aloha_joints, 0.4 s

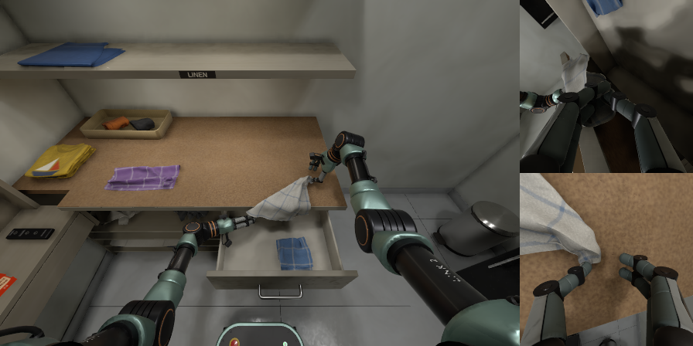R joints 47 6 46 21 -79 -3, 702 -236 827, 26 26 -93, 97 -7 25, 39, tips 0 -30 146, 12 26 147, -12 26 146. L joints 11 0 54 87 -61 -152, 540 35 731, 42 -87 -24, 52 45 -72, 0, tips 0 4 146, 12 -3 147, -12 -4 148. Torso joints 705. Base. Head 0 48. Camera 133 -1 1465, 67 0 -74, 0 -100 0
[0.200, 0.004, 0.948, 1.522, -1.067, -2.656, 0.00, 0.000, 0.004, 0.146, 0.012, -0.003, 0.147, -0.012, -0.004, 0.148, 0.817, 0.106, 0.810, 0.364, -1.386, -0.052, 0.31, 0.000, -0.030, 0.146, 0.012, 0.026, 0.147, -0.012, 0.026, 0.146, 0.705, 0.000, 0.000, 0.000, -0.001, 0.837]

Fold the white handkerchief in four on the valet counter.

[0.200, 0.004, 0.947, 1.522, -1.067, -2.657, 0.00, 0.000, -0.021, 0.129, 0.012, 0.018, 0.135, -0.012, 0.019, 0.135, 0.740, 0.179, 0.962, 0.509, -1.414, -0.047, 0.28, 0.000, -0.027, 0.146, 0.012, 0.026, 0.147, -0.012, 0.026, 0.146, 0.705, 0.000, 0.000, 0.000, -0.001, 0.838]
